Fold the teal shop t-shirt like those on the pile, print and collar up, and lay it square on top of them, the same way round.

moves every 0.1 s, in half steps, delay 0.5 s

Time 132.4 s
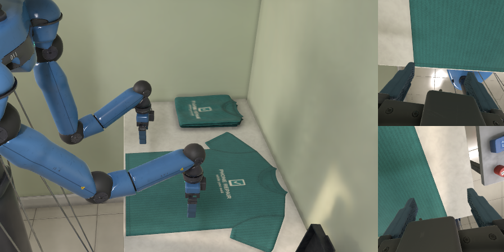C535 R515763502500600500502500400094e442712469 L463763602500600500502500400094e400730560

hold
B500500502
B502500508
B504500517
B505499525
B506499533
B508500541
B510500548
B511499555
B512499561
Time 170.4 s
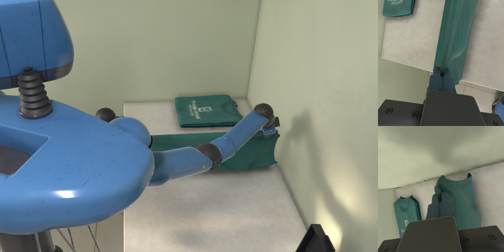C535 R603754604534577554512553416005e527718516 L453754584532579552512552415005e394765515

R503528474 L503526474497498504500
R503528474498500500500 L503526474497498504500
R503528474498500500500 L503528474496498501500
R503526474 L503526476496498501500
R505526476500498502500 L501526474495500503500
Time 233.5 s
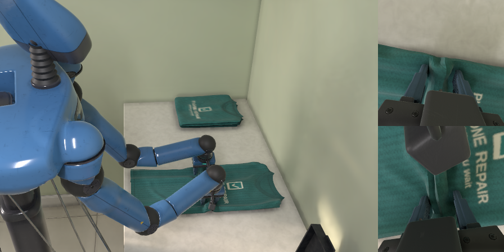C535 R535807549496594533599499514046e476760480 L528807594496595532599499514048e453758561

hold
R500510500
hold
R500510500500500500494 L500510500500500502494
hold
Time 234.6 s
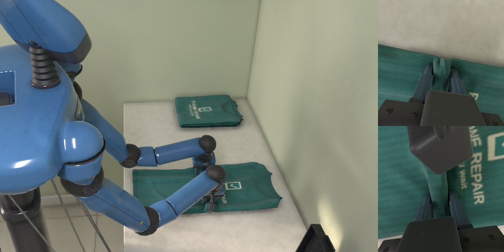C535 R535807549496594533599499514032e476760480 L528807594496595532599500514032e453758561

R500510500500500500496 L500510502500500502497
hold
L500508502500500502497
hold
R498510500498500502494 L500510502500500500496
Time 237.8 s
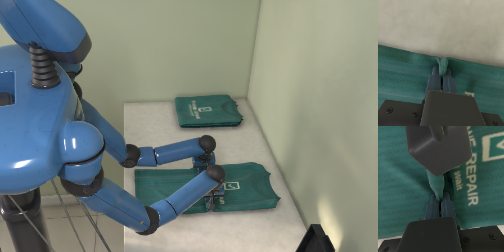C535 R535807549496595532599499514008e476760480 L528807594496595532599500514008e453758561

R512492502501500496500 L512490502501500496500
R512484500501500494500 L514484503501500494500
R514478501502500492500 L514478503501500494500
R516474501500500492500 L516474503502500492500
R520472502500500492500 L520472504502500490500
R520470502502498492500 L522472504502500490500
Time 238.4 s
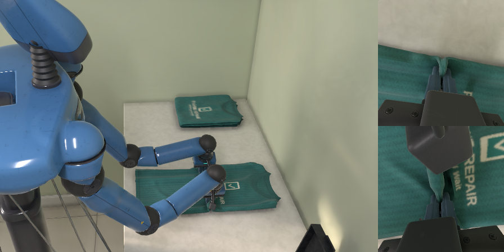C535 R536806549497595533599498514008e476760480 L530806595497595532599498514008e453758561

R522468502502498490500 L522468504502500490500
R524468503502500490500 L524466503500500490500
R526464503500500490500 L526464503500500490500
R526462503500500488500 L525464505502500488500
R526462503502500488500 L525462505502500488500
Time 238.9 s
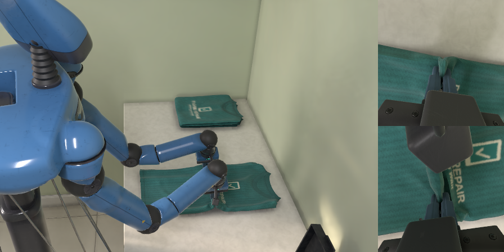C535 R541799550504594534599491514008e478759481 L535799596505594534599490514008e455757561

R528462504502500488500 L528462504502500488500
R528462504502500488500 L528462504502500488500
R528462504500500488500 L528462504502500488500
R530462502500500488500 L530460504502500488500
R530460504502500488500 L530460504500500488500
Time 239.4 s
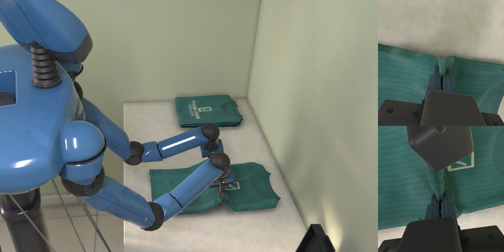C535 R548790551513593535597482514008e480757482 L541790597513593535597481514007e457755562

R528460504503500486500 L528462504500500488500
R528462504501500486500 L530462504502500488500
R528462504500500488500 L530462504502500488500
R530462504502500488500 L528462504503500486500
R530462504502500488500 L530462504503500486500
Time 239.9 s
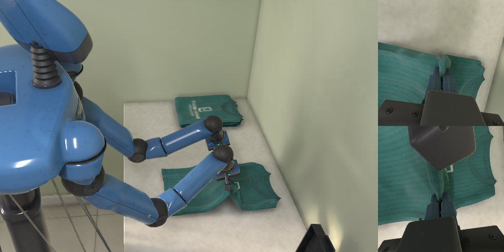C535 R556780552522591536595471514008e483754484 L549779598523590536595471514007e461752562

R530462504502500488500 L530462504502500488500
R528462504500500488500 L530460504500500488500
R528462504500500488500 L528460504500500488500
R528460504502500488500 L528462504502500488500
R528460504502500488500 L528460504502502488500
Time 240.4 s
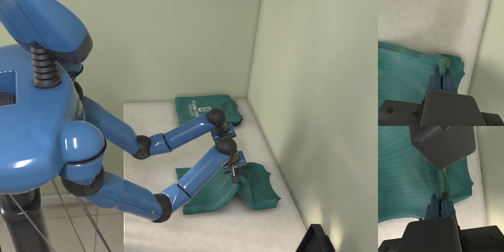C535 R565768553533586538590459513008e487751487 L558768599534586538590459513007e465747563

R528460504502500488500 L526462503502502488500
R528460502502500488500 L526460503502500488500
R528460502500500488500 L528460504502500488500
R528458504500500488500 L528458504500500488500
R526460503502500490500 L528458504500500490500
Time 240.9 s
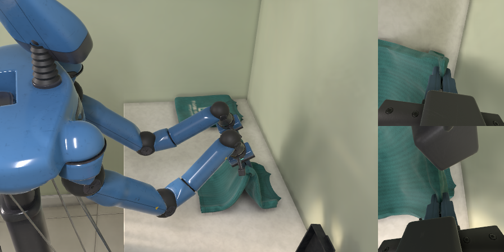C535 R572759554541582539586451513008e490747489 L566758600542582539586451513007e469744564

R528458504502500490500 L527460506502500490500
R528458504502500488500 L528460504502500488500
R526458503502500488500 L526458503502500488500
R524460503500500490500 L524458503502500490500
R524458503500500488500 L524456503502500488500
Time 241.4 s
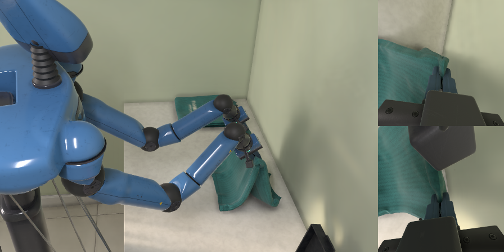C535 R580747555550577540580441512008e495742491 L574746601550577540580441512007e474737565

R520458502502500488500 L520458502500500488500
R518458502502500490500 L518458502500500488500
R516458501502500490500 L516458503502500490500
R514458501502502490500 L514460503502500490500
R510460500502502490500 L510460500502500490500
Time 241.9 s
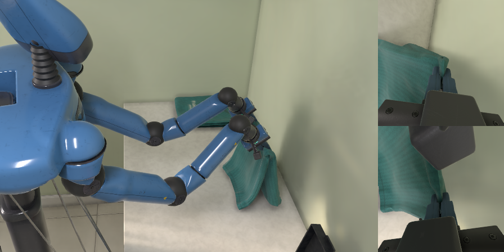C535 R587737556556572541575435512008e498737493 L581736602557571541575434511007e477732565

R508464502500500490500 L508464502502500490500
R506466501500500490500 L508466502502500492500
R506468501502500492500 L506468501502500492500
R506472501501500494500 L504470501502500492500
R504476499501500494500 L504476501501500494500
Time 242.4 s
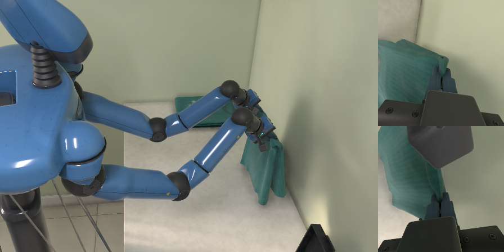C535 R592726557563566542569428510008e501733494 L586726603563565542568428510007e480728566

R502480500501500494500 L502480500501500496500
R502482500 L502484498501500496500
R500486500501500496500 L500488500
R500492498 L500492500500500498500
hold
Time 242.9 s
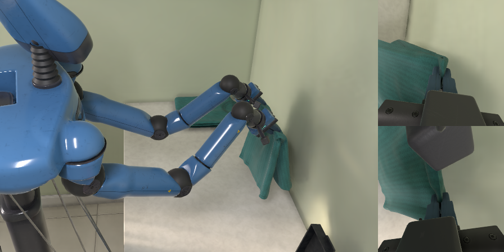C535 R594717557567561542563423509008e503730495 L588717603568560543563423509007e482725566

hold
R498498500
hold
hold
hold
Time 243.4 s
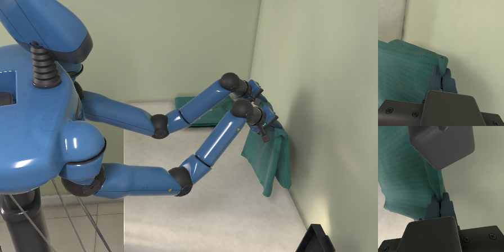C535 R595714557569559543561422509008e503729496 L588714603569559543562422509007e482724566

hold
R498498500
hold
hold
hold
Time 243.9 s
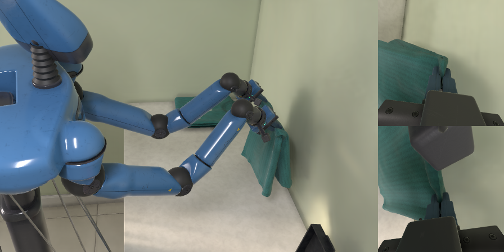C535 R595714557569559543561422509008e503729496 L588714603569559543562422509007e482724566

hold
hold
hold
hold
hold
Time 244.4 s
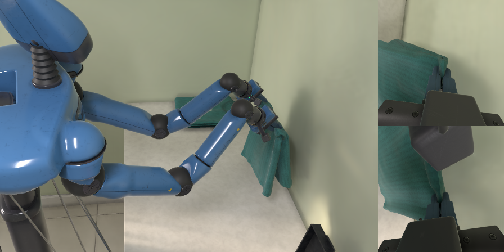C535 R594714558569559543561422509008e503729496 L588714603569559543562422509007e482724566

hold
B500502500
B501507500
B503514500
R497498504 B505521500
B507528500
B508535500
B509542500
B510547500
B511552501
B512556501
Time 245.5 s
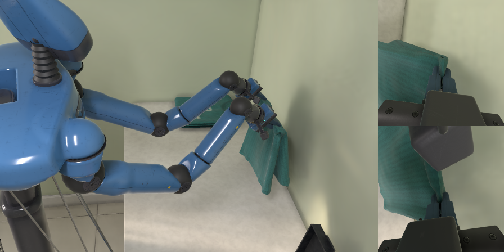C535 R593714564569559543561422509008e502729505 L587714610569559543562422508007e481724575

B514560500
B515564500
B515566500
B515568500
B515569501
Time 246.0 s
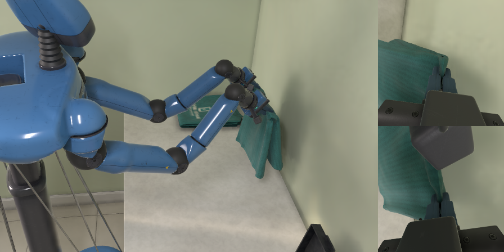C535 R590714590569559543561422509008e498729532 L583714636569559543562422509007e477724603

B515569501
B515568500
B514567500
B514564500
B514561500
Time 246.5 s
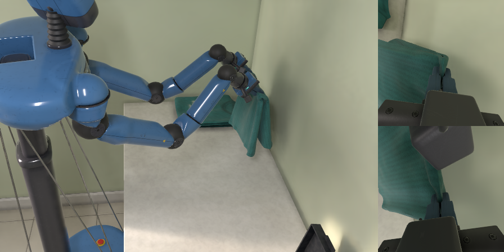C535 R585714628569559543562422509008e493729570 L579714674569559543562422509007e472724640

B513557501
B511553501
B510548500
B509542500
B508536500
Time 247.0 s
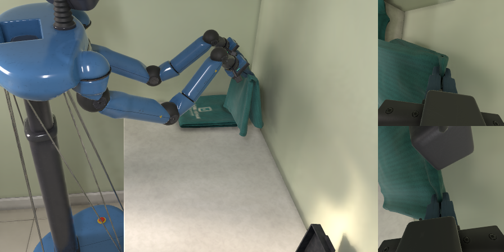C535 R580714662569559543561422509008e489729600 L574714708569559543562422509007e468724670

B507529500
B505523500
B503515500
B502508500
hold
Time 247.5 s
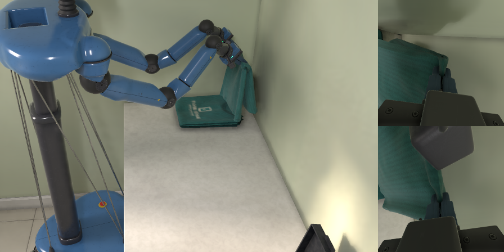C535 R576714691568559543561422510008e485729629 L570714737569559543562422509007e464724699

hold
hold
hold
hold
hold
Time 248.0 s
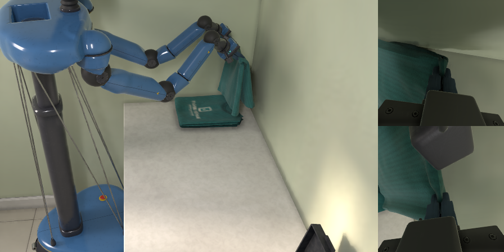C535 R575714703568559543561422510008e484729640 L568714749569559543562422509007e463724710

hold
hold
hold
hold
hold
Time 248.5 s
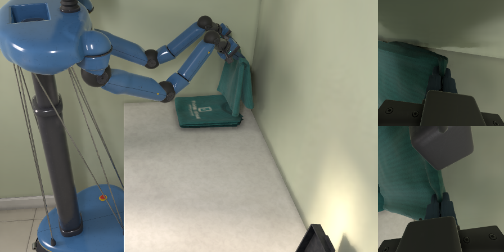C535 R575714702568559543561422509008e484729640 L569714748568559543562422509007e463724710

hold
hold
hold
hold
hold
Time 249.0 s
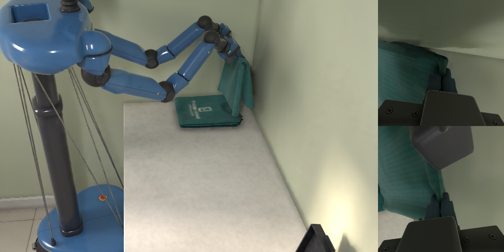C535 R575714702568559543561422509008e484729640 L569714748568559543562422509007e463724710

hold
hold
hold
hold
hold
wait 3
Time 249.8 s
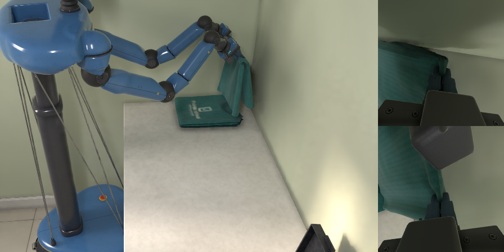C535 R575714702568559543561422509008e484729640 L569714748568559543562422509007e463724710

R500498500 L500498500
R504498501 L504498501
R508498500500500498500 L508498502500500498500
R512500500 L512500500501500496500
R516500501501500496500 L516500501
R520498502 L520500502501500496500
R522500502501502496500 L522498502
R524500503501502494500 L524498503501500496500
R526500503501500494500 L526500503501500494500
R526500501 L526502503501502494500
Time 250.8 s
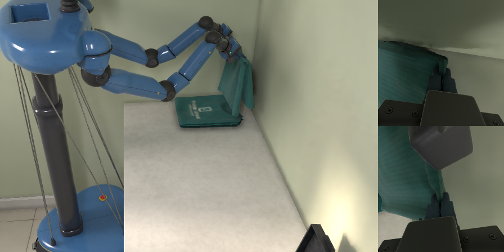C535 R578714702569558543560421509008e485728640 L572714748569558543561421509007e464722710

R524502503501500496500 L524500503501502494500
R522500502501500494500 L522500504499500494500
R522502502501500494500 L522502504
R520502502501500494500 L520502502501500496500
R520504502 L520504502501500494500
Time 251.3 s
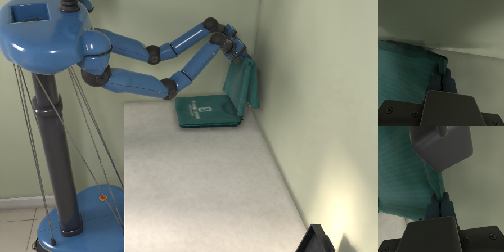C535 R584715703571555543558419508008e487725640 L578715749571555544558419508007e466719710

R522506502501500496500 L522506502501500494500
R522510502501500494500 L522510502501500494500
R520514502501500494500 L520512502
R516514501 L516514501501500496500
R512514500501500496500 L512514500501500496500
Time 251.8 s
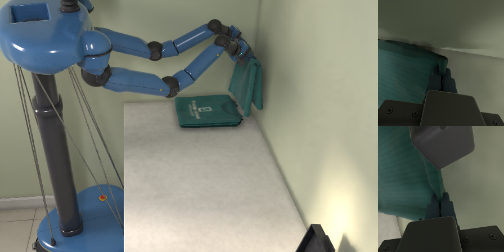C535 R591716704573552544555417508008e489722639 L585716750573552543555417508007e468713711

R508514500 L508516500501500496500
R504516501 L504514501
R500516500500502498500 L500516500
R496520499 L498518500
R494520499 L494520499
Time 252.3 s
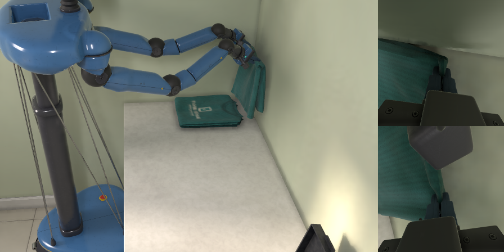C535 R597720705575550544552415507008e490720639 L590720751575550544552415507007e469709711

R494518499 L494520501
R492516498 L492518500
R490514498 L492514498
R488510498 L488510498
R484506499 L484504497
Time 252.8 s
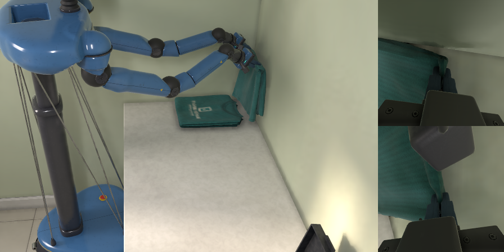C535 R597726705576549544551414507008e489723638 L591726751575549544551414507007e469710711

R478504498500500500500 L478504498500500500500
R475502495500500502500 L474502497500500502500
R473502494500500502500 L472502496500500502500
R470502496500500502500 L470502496500500502500
R470502496500500502500 L470504498500500502500
